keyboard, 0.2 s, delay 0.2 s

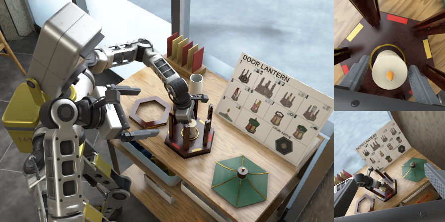R -63 585 532, 75 48 45, 39 24 -89, 110. L 83 1048 875, 25 97 -6, -25 0 -97, 63. Base. Camera 1133, -1 74 67, 100 1 0

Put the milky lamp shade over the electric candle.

L> r9
